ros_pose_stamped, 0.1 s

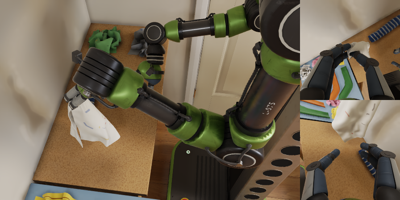R 401 -19 888, 59 69 -42, 78 -36 51, 50, tips 0 -34 146, 12 33 147, -12 33 147. L 490 140 1088, 64 -3 -77, -45 -82 -35, 0, tips 0 4 146, 12 -6 147, -12 -6 148. Base. Camera 223 535 1697, 10 -56 -82, -99 -14 -3
right_pose: {position: {x: 0.4006, y: -0.0193, z: 0.8881}, orientation: {x: -0.627, y: -0.562, z: -0.535, w: 0.073}}
right_gripper: {position: 0.0498}
right_thumb: {thumb_x: 0.0000, thumb_y: -0.0340, thumb_z: 0.1457}
right_index: {index_x: 0.0115, index_y: 0.0330, index_z: 0.1466}
right_middle: {middle_x: -0.0115, middle_y: 0.0329, middle_z: 0.1466}
left_pose: {position: {x: 0.4897, y: 0.1400, z: 1.0882}, orientation: {x: -0.896, y: 0.286, z: -0.329, w: 0.090}}
left_gripper: {position: 0.0000}
left_thumb: {thumb_x: 0.0000, thumb_y: 0.0044, thumb_z: 0.1463}
left_index: {index_x: 0.0115, index_y: -0.0063, index_z: 0.1472}
left_middle: {middle_x: -0.0115, middle_y: -0.0059, middle_z: 0.1477}
base: {forward: 0.0000, left: 0.0000, turn_left: 0.000}

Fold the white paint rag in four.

right_pose: {position: {x: 0.3973, y: -0.0168, z: 0.8878}, orientation: {x: -0.680, y: -0.484, z: -0.535, w: 0.130}}
right_thumb: {thumb_x: 0.0000, thumb_y: -0.0342, thumb_z: 0.1458}
right_index: {index_x: 0.0115, index_y: 0.0326, index_z: 0.1469}
right_middle: {middle_x: -0.0115, middle_y: 0.0327, middle_z: 0.1461}
left_pose: {position: {x: 0.4895, y: 0.1380, z: 1.0872}, orientation: {x: -0.914, y: 0.249, z: -0.312, w: 0.075}}
left_thumb: {thumb_x: 0.0000, thumb_y: -0.0193, thumb_z: 0.1322}
left_index: {index_x: 0.0115, index_y: 0.0122, index_z: 0.1379}
left_middle: {middle_x: -0.0115, middle_y: 0.0145, middle_z: 0.1373}
base: {forward: -0.0001, left: 0.0000, turn_left: 0.000}
